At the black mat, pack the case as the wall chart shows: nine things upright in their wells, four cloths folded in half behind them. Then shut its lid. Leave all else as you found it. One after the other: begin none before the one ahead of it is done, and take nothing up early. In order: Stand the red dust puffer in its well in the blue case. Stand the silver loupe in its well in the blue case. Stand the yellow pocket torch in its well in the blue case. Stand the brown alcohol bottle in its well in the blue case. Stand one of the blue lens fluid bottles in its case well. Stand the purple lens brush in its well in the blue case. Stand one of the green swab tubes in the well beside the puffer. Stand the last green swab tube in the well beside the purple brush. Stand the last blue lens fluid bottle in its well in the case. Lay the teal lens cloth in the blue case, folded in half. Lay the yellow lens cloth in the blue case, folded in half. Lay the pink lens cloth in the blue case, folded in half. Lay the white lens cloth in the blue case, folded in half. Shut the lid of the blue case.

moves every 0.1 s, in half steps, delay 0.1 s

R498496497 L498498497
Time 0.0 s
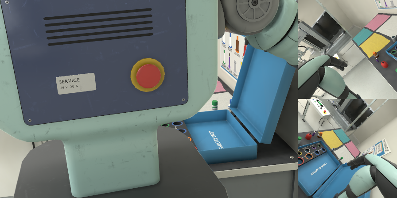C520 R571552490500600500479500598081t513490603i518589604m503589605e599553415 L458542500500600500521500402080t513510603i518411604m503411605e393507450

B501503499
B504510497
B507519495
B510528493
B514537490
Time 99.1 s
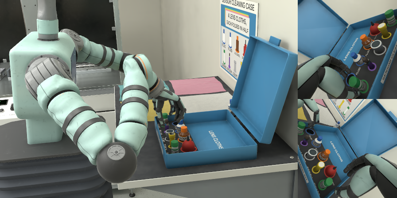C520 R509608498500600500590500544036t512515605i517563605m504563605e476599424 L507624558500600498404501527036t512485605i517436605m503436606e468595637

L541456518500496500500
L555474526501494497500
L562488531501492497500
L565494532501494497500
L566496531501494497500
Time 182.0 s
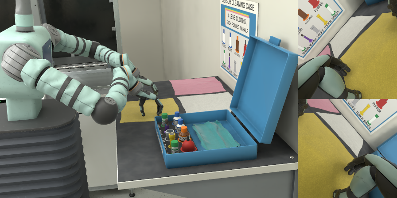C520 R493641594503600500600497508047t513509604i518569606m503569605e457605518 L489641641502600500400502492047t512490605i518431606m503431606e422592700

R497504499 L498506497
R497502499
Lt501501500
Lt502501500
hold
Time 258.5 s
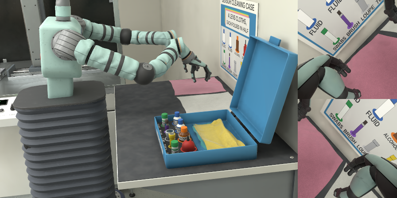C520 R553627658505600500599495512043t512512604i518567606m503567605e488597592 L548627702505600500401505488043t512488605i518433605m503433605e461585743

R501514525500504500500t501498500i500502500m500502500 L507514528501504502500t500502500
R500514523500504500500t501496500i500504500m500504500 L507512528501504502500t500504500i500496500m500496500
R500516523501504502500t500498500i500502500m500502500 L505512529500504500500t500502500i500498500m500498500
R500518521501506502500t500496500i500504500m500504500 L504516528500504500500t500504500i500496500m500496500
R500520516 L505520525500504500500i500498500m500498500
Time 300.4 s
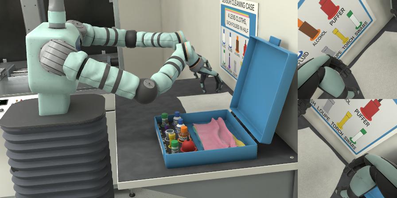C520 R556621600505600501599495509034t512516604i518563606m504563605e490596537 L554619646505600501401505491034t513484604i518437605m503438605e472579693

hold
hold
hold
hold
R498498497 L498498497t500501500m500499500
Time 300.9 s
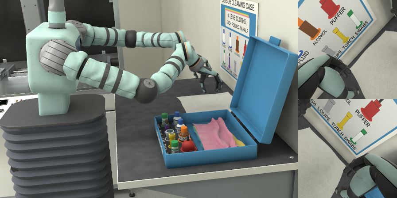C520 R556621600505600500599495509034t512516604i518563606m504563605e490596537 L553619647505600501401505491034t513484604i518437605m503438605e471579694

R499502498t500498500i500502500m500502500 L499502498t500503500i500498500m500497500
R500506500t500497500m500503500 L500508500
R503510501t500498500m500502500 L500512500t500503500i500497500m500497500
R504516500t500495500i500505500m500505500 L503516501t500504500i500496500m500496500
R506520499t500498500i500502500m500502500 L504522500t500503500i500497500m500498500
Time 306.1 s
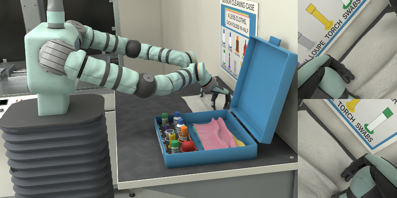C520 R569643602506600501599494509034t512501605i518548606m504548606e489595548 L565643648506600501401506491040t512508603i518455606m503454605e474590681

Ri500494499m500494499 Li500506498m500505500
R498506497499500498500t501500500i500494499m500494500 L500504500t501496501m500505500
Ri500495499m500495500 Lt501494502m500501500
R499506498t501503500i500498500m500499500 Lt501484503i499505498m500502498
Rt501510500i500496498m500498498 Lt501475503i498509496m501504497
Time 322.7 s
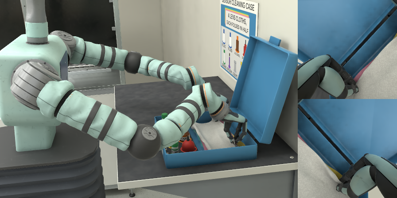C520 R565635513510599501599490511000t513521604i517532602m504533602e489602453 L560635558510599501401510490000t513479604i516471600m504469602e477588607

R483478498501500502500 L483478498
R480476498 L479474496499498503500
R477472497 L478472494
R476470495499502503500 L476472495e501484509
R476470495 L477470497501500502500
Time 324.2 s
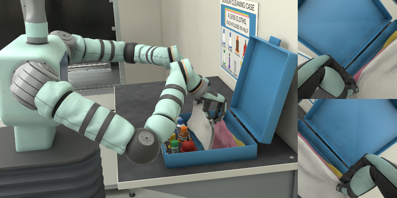C520 R547615511507600501599493510000t513521604i517532602m504533602e489602447 L542615556506600500401506489000t513479604i516471600m504469602e476580616

R473474497499500503500 L473472497
R475476496 L473474497499500503500
R477476497 L476476498
R480478498 L480480498
R483484498499500503500 L483484498
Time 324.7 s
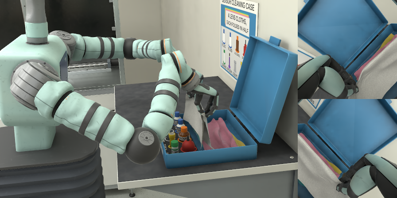C520 R540609510505600501599495510000t513522604i517532602m504533602e489601446 L535609555505600500401505489000t513479604i516471600m504469602e475576618

R486488499 L487486498499500503500
R490490499 L489490497
R493492500
R496494500 L496496500
L497496499
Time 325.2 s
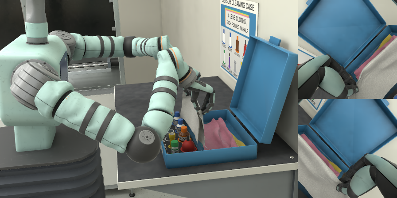C520 R538607510504600500599496510000t513522604i517532602m504533602e489601446 L533607555503600500401503489000t513479604i516471600m504469602e475574619

hold
hold
hold
hold
hold
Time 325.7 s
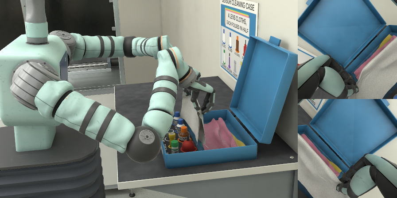C520 R538607510504600500599496510000t513522604i517532602m504533602e489600447 L533607555503600500401503489000t513479604i516471600m504469602e475574619

hold
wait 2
R499498498
R502498499 L502498499
R504498500 L507500500501500497500
R510500501501500497500 L510500501
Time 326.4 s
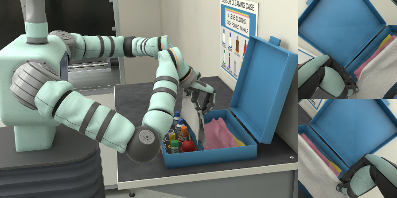C520 R538607510504600500599496510000t513522604i517532602m504533602e489600446 L533607555503600500401503489000t513479604i516471600m504469602e475574619

R514504501 L513504502501500497500
R516508500501500497500 L514508501501502497500
R516512500500500496500 L516512500502500496500
R514514501500498496500 L515516503501500495500
R514516501501500495500 L515518503500500493500
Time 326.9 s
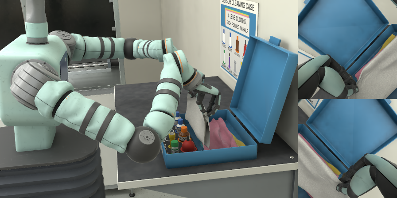C520 R543610510506600500599494510000t513522604i517532602m504533602e489601447 L538609555506600501401506489000t513479604i516471600m504469602e476576617

R514518501501500495500 L514518501
R513518502501500495500 L513518502500500496500
R514518501500500493500 L513518502500500493500
R514518501 L514518501
R513518502501500495500 L514518501501500495500
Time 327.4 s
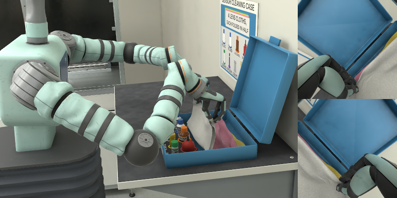C520 R547615511511599501599489511000t513522604i517532602m504533602e488603446 L543615556511599502401511490000t513479604i516471600m504469602e475581616

R513518502501500495500 L514518501500500493500
R514518501501500495500 L514518504
R516518500501500495500 L514518504500500496500
R515518503501500495500 L514516501500500493500
R515518503500500493500 L516516500
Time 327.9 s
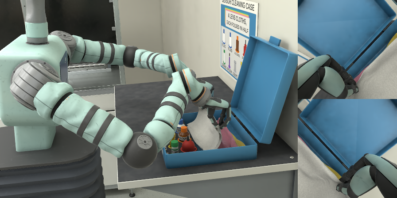C520 R552621511515599502598485511000t513522604i517532602m504533602e487604446 L547621556515599502402515489000t513479604i516471600m504469602e475584615

R515516503 L517516502501500495500
R517514502501500495500 L517516502500500493500
R517514502500500493500 L515516503500500493500
R517514502500500493500 L517514502500500493500
R517514502500500493500 L517514502500500493500
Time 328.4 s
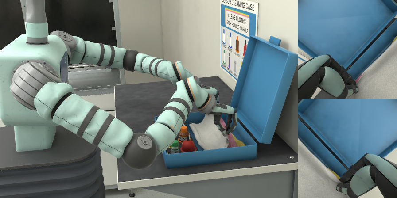C520 R558627512521598502597479511000t513522604i517532602m504533602e487605446 L553627557520598503403521490000t513479604i516471600m504469602e475587613

R517514502501500495500 L518514503500500493500
R517514502501500495500 L518514503500500493500
R519514501500500493500 L517514502
R520512502500500493500 L517514502501500495500
R517512502501500495500 L517512502500500493500
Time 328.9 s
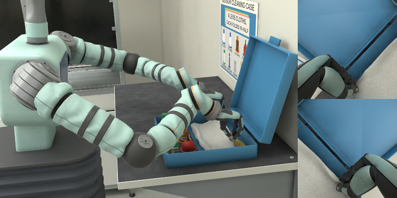C520 R564632512526597503596474510000t513522604i517532602m504533602e487605448 L559632557526597503404526490000t513479604i516471600m504469602e475590610

R514510501501500495500 L515510503500500493500
R511508503 L513508502
R508506502501500497500 L508506502501500497500
R505502501501500497500 L504502500
R503500501501500497500 L502500499499500498500
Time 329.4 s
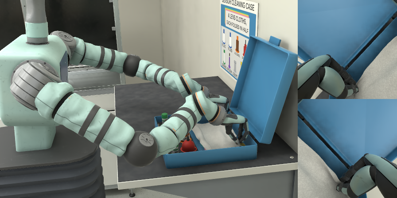C520 R568635513530595503595470510000t513522604i517532602m504533602e487605450 L563635558530595504405530490000t513479604i516471600m504469602e476591608

hold
hold
hold
R497494499t501516496i499495497m500500499 Li500502499m500499500
R495494499t501514498i500503501m500505502 L496494500t501488498i501494502m499492501
R493494500t500507500i501515504m499513503 L493492500499500498500t500492500i501483505m499486502
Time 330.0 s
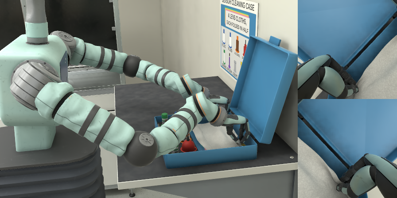C520 R569635513531595503595469510000t513522604i517533602m504533602e487605450 L564636558531595504405531490000t513479604i516470600m504468602e476592607

R493492500t500507501i501514503m500513503 L493490500t500492501i501483505m499485503
R495490499498500501500t499500500i500517501m500516501 L493490500501500502500t500500501i501482503m500486502e504488500
R495488499499500503500t499501501i500508501m500507501 L495488499500500504500t500500501i500491501m500492502
R493484500500500504500t500497500i500506500m500506500 L495484499t500502500i500494500m500494501
R493478500499500505500m500503500 L493480500500500504500t500502500i500498500
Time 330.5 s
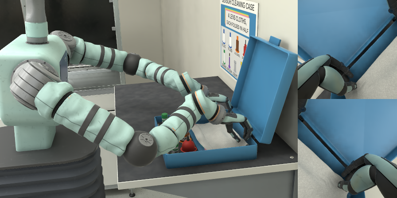C520 R567634513529596503595471510011t513528605i518552605m503551605e487605449 L563634558529596503405530490010t513472604i518449605m503450605e476590608

R493470500499500505500t500495500i500503500m500504500e512484500 L491472501500500507500t500504500i500496500m500496500
R488464500500500507500t500498500i500501500m500502500 L488464500498500508500t500502500i500498500m500498500
R483458498500500512500t500494500i500505500m500506500 L483456498497500511500t500506500i500494500m500494500
R479450496498500513500t500498500i500502500m500502500 L477450497499500514500t500502500i500498500m500498500
R475446496496500514500t500493500i500507500m500507500 L476444495499500514500t500507500i500493500m500493500
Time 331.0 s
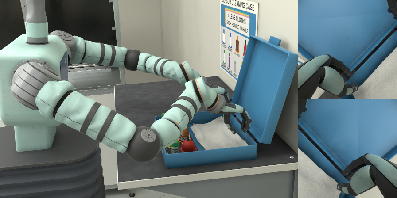C520 R564625512522598503597478511020t513523605i518556605m503556605e489602449 L559625558522598502403522490020t513477604i518444605m503444605e477586610

R476446498498500513500 L477446497498500513500
R484464500500500507500 L484466500500500507500t500505500
L493488500
hold
R499498498
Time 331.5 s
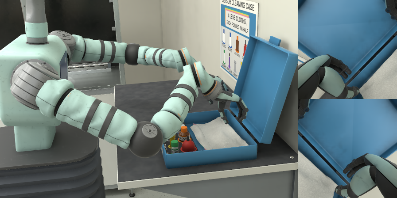C520 R560616512515599502598485511031t513518605i518561605m503562605e491599449 L556617557515599502402515490031t512483604i518438605m503438605e478581612

hold
hold
R497492499 L497492499
R497482499e496490509 L497482499e498494492
R497468499e488480516 L497468499e493488488
R496458500e485468518 L496456500e489480485
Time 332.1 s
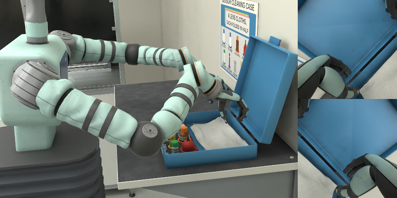C520 R561615512515599502598485511032t513517605i518561605m503562605e491598450 L556615557514599502402515490032t512483604i518438605m503438605e478580611

R494450501e486464520 L494450501e488474484
R496442500e487460521 L496444500e490470483
R499450498e488458516 L497450499e491468484
R498458501e489460513 L499460498e492468486
R499460498e491460512 L500458500e492468486
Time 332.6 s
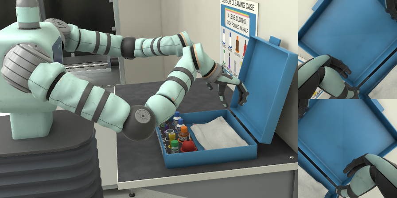C520 R560602512515599502598485511032t513517605i518561605m503562605e487588454 L555602557514599501402515490032t512483604i518438605m503438605e475572608

R497458499e491460512 L497458499e492468486
R497458499e491460512 L497458499e493468488
R497458499e491460512 L497458499e493468488
R497458499e491460512 L497460499e493468488
R497458499e491460512 L497458499e493468488
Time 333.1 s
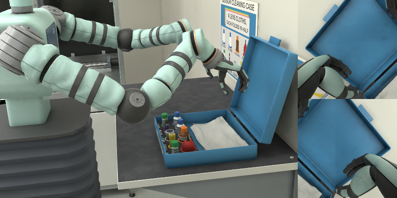C520 R560591512515599501598485511032t513517605i518561605m503562605e484578457 L556591557514599502402515490032t512483604i518438605m503438605e472563605

R498460501e492460514 L497458499e495470487
R498460501e492462514 L498462501e494472485
R497460499e490464515 L498460501e494472485
R497464499e490466515 L497462499e493474483
R497472499e488470516 L497474499e493480483
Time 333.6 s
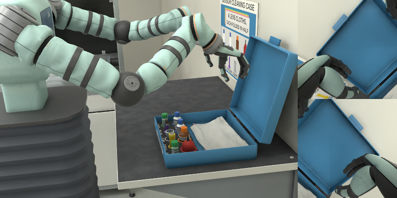C520 R561580512514599502598485511032t513517605i518561605m503562605e481567461 L556580557514599502402515490032t512483604i518438605m503438605e470555602

Re491486517 L497486499e494496482
L497496499e497508488
hold
hold
hold
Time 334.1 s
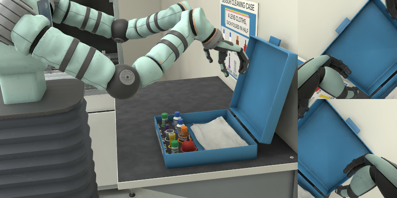C520 R560577512515599501598485511032t513517605i518561605m503562605e479564463 L556577557514599502402514490032t512483604i518438605m503438605e469554599

hold
B501505502
B503516507
R497494506498500501500 B505531513
B506543518
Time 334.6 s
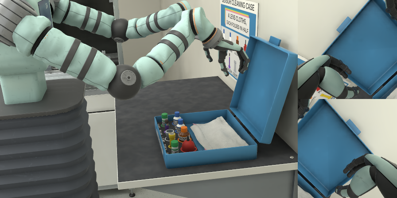C520 R561577515515599502598485512032t513517605i518561605m503562605e480564467 L555576559515599503402515489032t512483604i518438605m503438605e468554603

B507551521
B508553521
B508548520
R498496485 B506539516
B504525510
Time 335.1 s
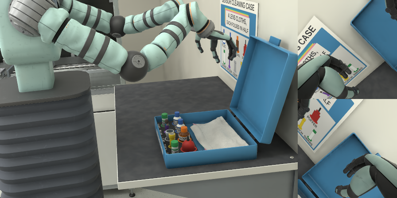C520 R561577557514599501597486519032t513517605i518561605m503562605e484564500 L552577602514599502403514481032t512483604i518438605m503438605e462554634

hold
hold
hold
hold
hold
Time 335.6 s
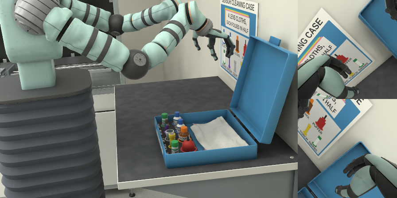C520 R561577562514599503597486521032t513517605i518561605m503562605e484564507 L551576606514599504403515480032t512483604i518438605m503438605e461554640

hold
hold
hold
hold
hold
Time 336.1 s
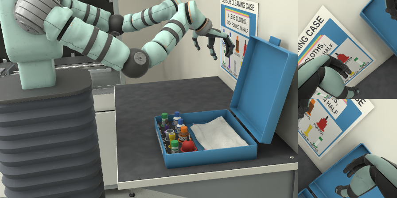C520 R561577565514599502597486521032t513517605i518561605m503562605e485564507 L551577609514599503403515480032t512483604i518438605m503438605e460554641

R500496496 L495498499
R501494497 L487502505t500501500m500499500
R502488496 L479506512
R507484492501502497500t500502500 L471508514t500502500i500499500m500498500
R510482485t500501500i500499500m500499500 L461512516500502500500m500499500
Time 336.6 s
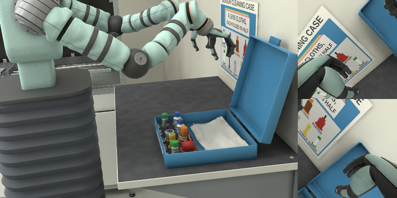C520 R561576563514599502597486521032t513517605i518561605m503562605e485564507 L549578609514599503403515480032t512483604i518438605m503438605e459555643

R512478481500502496500t500501500i500498500m500498500 L453516518t500502500i500498500m500498500
R515476478501504495500t500504499 L446518522500502500500
R516476477501504495500t500501500m500498500 L442520524500502500500t500502500i500498500m500498500
R516474477t500505500i500498500 L442522524500502500500i500498500
R516474477501504497500t500500501m500498500 L442524527500502500500t501502500i500498500m500498500
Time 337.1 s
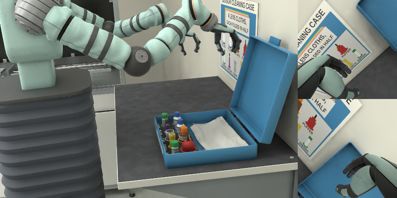C520 R566571558518598503597482518027t513520604i518560605m503560605e487562505 L536583615515599503403516481037t512485604i518436605m503435606e448563652

R519474477501504495500t500504500i500497500 L442524527500502500500t501502500i500498500
R519474477501504495500t500499500i500499500 L441522525t500502500i500498500m500498500
R516474477501504495500m500499500 L441522525500502500500t500502500i500498500
R516474477t500499500i500499500m500499500 L442522524t500502500i500498500m500498500e447504536
R518474476500502496500 L442522524501502502500t500502500i500498500
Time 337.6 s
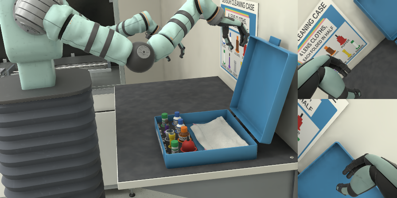C520 R572564552522598503596478514023t513522605i518557605m503558605e489558502 L521590622516599503403517483042t513488604i518433605m503433606e433568662

R518476476501504495500t500501500m500498500 L442522524501502502500t500502500i500498500m500498500
R519476477501504495500t500505499i500498500m500499500 L443522526500502500500t500502500i500498500
R522476478501504495500t500502500i500499500m500498500 L441522525500502500500t500502500i500498500m500498500
R525478479t500505499i500497500 L441522525500502500500t500502500i500498500
R526482480500502496500t500499500i500501500m501500500 L442522524500502500500t500502500i500498500m500498500
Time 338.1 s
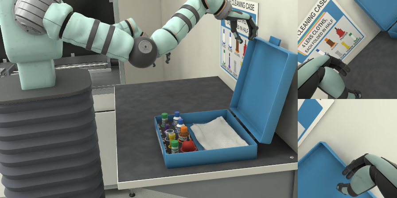C520 R578558546526597503596474511019t513524604i518555605m503556605e491554500 L505597630517599503403517485047t512490604i518431605m503431606e416569670

R527484482t500499500i500501500m500499500 L442524524t500502500m500498500
R529484483501500497500i500501500 L442524524500502500500t500502500i500498500m500498500
R530488485501500497500 L442522524t500502500i500498500m500498500
R532488488i500499500 L442522524500502500500t500502500i500498500m500498500
R533490490501500497500 L442522524t500502500i500498500m500498500
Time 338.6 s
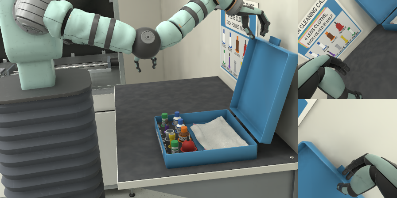C520 R586555541528596503595472510019t513524604i518556605m503555605e494547500 L489604637517599502402517487052t512493604i518428605m503428606e397566676

R533492490 L442522524500502500500t500503500i500498500m500498500
R531492489501500497500 L447520524
R527492491501500495500 L452518521502502499500i500498500m500498500
R523494491 L459516517i500499500e465474507
R518496492 L468512512e476478507
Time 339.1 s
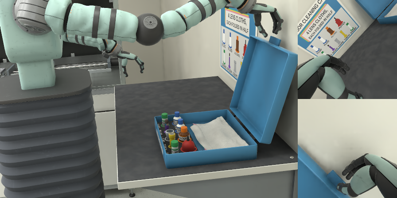C520 R596553539530595504595470510019t513524604i518555605m503554605e497538503 L474610644518598502402518489058t512496604i518425605m503426606e381559679

R511496496 L479506508e483488503
R505496497 L486502504e491494501
Le496496500
Rm500504501
L502498499500502500500
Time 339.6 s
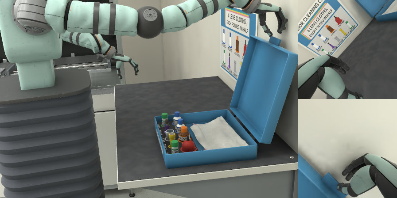C520 R599553538531595504594469510017t513524604i518555605m503552605e498534505 L469613646518598502402518489059t512496604i518425605m503425605e376555680

Rm500506501
hold
Rm500507501
hold
Rm500507501 L502496496
Rm500507501
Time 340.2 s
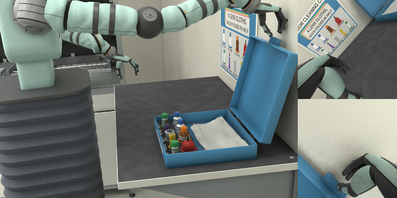C520 R599553538531595504594468510018t513523604i518555605m504553605e498534505 L469613646518598502402518490059t512496604i518425605m503425605e377555680

Rm500508501
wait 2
R503500498499500503500m499508501
R503504498
R503510498m499509502
R505516497499500503500 L503498498
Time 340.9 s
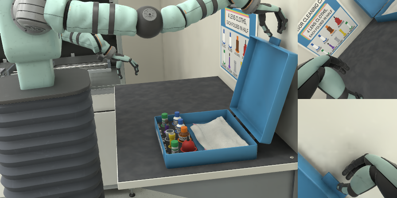C520 R599553538531595503594468510018t513523604i518555605m503554605e498534505 L469613646518598502402518490059t512496604i518425605m503425605e377555680

R506522499
R506522499t500502500i500498500m500499500
R508520498i500499500m501498499
R506518499t501507498i500496499m501496498
Rt501511497i500493498m500496498
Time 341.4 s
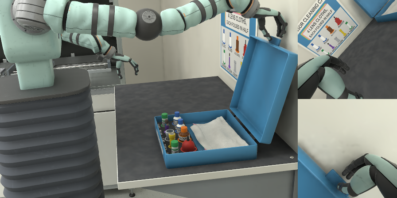C520 R599557538532595503594468510017t513525604i518554605m503554606e497536505 L469613646518598502402518490059t512496604i518425605m503425605e377555680

Rt501513497i500492498m500497499
hold
Ri499495499m500499500
Rt501508497i499494498m500498499
R499502498t500506498i500495499m500498500
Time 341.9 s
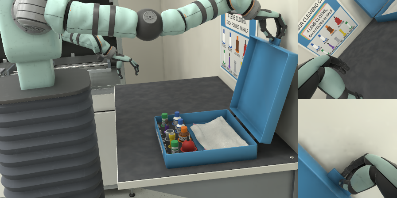C520 R599558538531595503594469510005t513532603i518549604m503550604e497536505 L469613646518598502402518490059t512496604i518425605m503425605e377555680

R494500497500500504500t500504499i500497499m500499500
R486498496t500502499i500498499
R479496496499500505500t500499500i500498499m501500500
R471494494500500507500t500498501i500499500
R466492494500500507500m500499500
